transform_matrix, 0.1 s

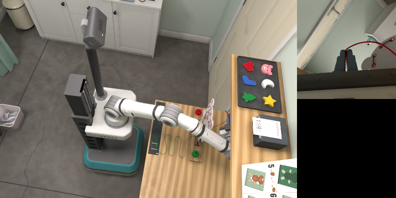R 731 -13 354, 6 98 -17, -73 -8 -68, 4. Base. Camera 239 -630 1615, 1 47 -89, 99 11 7
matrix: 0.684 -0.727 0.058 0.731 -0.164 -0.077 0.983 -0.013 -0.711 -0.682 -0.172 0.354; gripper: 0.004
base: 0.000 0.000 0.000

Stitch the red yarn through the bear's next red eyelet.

matrix: 0.877 -0.476 0.057 0.723 -0.132 -0.126 0.983 -0.042 -0.461 -0.870 -0.173 0.326; gripper: 0.000
